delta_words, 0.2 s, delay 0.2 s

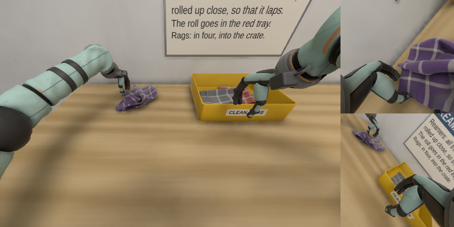R 189 192 254, 0 100 2, -17 -2 99, 40, tips 13 13 104, 18 65 105, 4 66 106. L -212 294 520, 0 100 2, -9 2 -100, 40, tips 13 -13 104, 18 -65 105, 3 -66 105. Base. Head 0 18. Camera 321, 0 64 76, 100 0 0

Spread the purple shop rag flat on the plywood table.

R close 1t500500500 L down 14 close 1t500500500i500500500m500500500 E500500
